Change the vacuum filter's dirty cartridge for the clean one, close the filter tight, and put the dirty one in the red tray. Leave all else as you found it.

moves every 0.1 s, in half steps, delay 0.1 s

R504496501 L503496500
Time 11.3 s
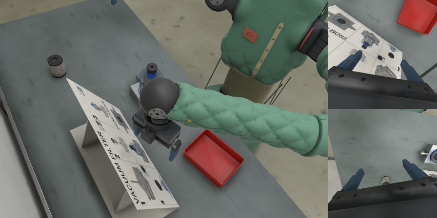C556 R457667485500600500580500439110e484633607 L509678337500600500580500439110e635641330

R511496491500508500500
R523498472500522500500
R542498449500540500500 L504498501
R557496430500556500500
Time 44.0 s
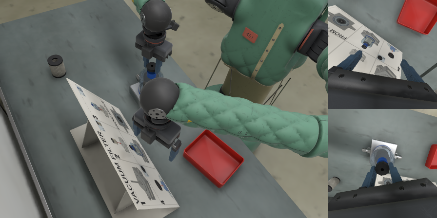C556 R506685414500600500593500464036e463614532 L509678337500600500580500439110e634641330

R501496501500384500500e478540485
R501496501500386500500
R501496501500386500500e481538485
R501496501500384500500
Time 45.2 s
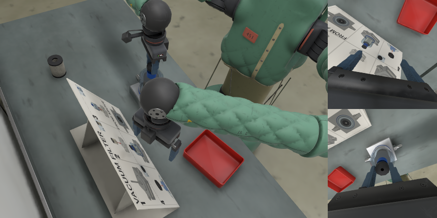C556 R506685415501600500454500589036e455632530 L509678337500600500580500439110e634640330

R503496500499394501500e492526482
R503492500500432500500
R503488500501472501500e501492493
R503488500
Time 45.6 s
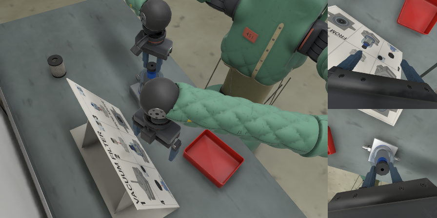C556 R506685415501600500407501537036e454635529 L509678337500600500580500439110e634641330

hold
R501496501500500500500
hold
hold
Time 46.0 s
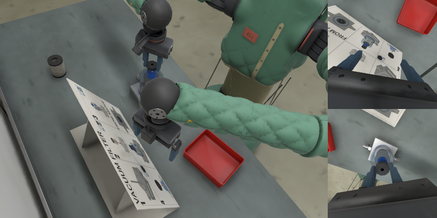C556 R506684414500600500407500536036e454633529 L509678337500600500580500439110e634641330

R504472501e511470497
R500450503e524440506
R476450511e522448526
R447474522e508486538
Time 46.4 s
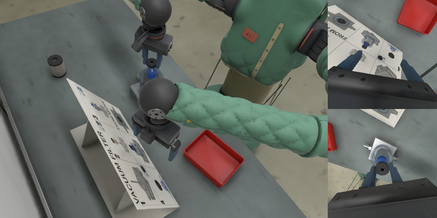C556 R505678415500600500407500536036e458624533 L509678337500600500580500439110e635641330

R422514531e500506550
R411546534e493526551
R415564533
R421574533
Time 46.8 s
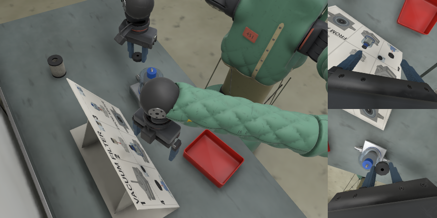C556 R488683421501600500407501536036e457629545 L509678337500600500580500439110e634641330

R428576531
R428582531e490544532
R436586528e494532521
R443592523e493530516
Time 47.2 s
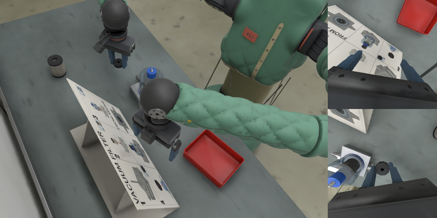C556 R472700428500600500407500536036e456638554 L509678337500600500580500439110e635641330

R462596517e494518500
R481596509e495506485
R496574502e494504480
R501552501e492512482
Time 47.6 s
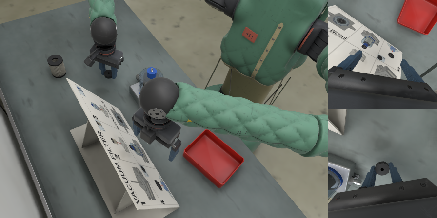C556 R465718431500600500407500536036e455641555 L509678337500600500580500439110e635641330

R504526501e494506483
R503508500500500500522
R503500500
hold
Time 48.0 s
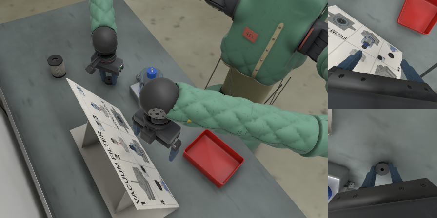C556 R465726431500600500407500536038e455642553 L509678337500600500580500439110e635640330

hold
hold
hold
R504472501500500500507
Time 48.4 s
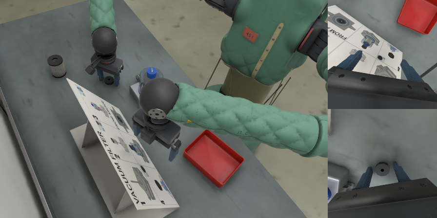C556 R465726431500600500407500536058e455642553 L509678337500600500580500439110e635640330

R504446501
R507416498
R515402495
R534394487e508466483
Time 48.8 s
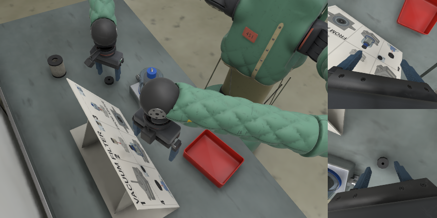C556 R466715430500600500407500536065e456639555 L509678337500600500580500439110e635640330

R549398483
R559408478500500500500
R567408475
R573416475
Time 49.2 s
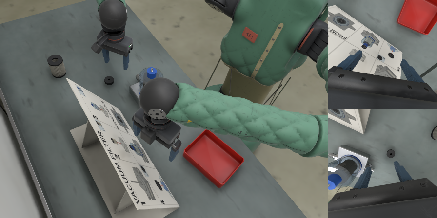C556 R476694426500600500407500536065e459630552 L509678337500600500580500439110e635641330

R581422472
R588444467e512454440
R596466464e512458432
R594502464e509468426
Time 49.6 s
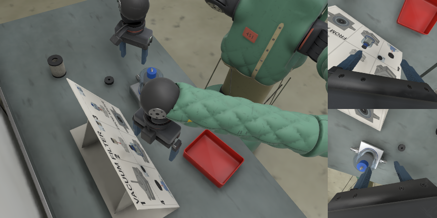C556 R492681420500600500407500536065e462618544 L509678337500600500580500439110e635641330

R582532470e505482430
R552552483
R522554494
R504536501
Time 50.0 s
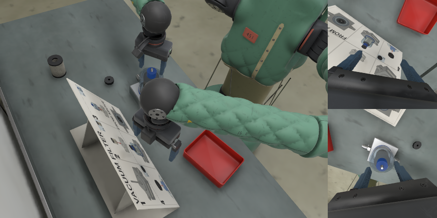C556 R506690415500600500407500536065e463614532 L509678337500600500580500439110e634641330

R501514501
R503502500
hold
R503498500500500500460
